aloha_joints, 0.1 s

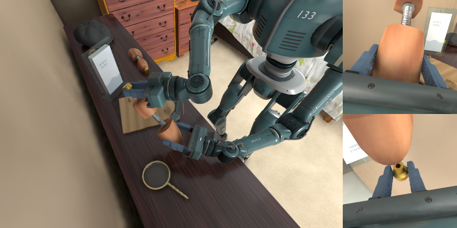R joints 99 -13 -115 43 -139 97 -69, 681 -75 1161, 65 -73 -22, 76 63 14, 28. L joints 25 5 -13 75 -77 40 -94, 621 35 999, 61 -78 14, -77 -62 -13, 75. Torso joints 440. Camera 762 301 1520, -29 -51 -81, -83 55 -5
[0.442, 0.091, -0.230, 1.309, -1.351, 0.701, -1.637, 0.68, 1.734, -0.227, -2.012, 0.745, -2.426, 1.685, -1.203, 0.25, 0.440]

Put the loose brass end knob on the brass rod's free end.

[0.441, 0.090, -0.228, 1.309, -1.347, 0.702, -1.641, 0.57, 1.730, -0.231, -2.013, 0.745, -2.427, 1.688, -1.198, 0.16, 0.441]
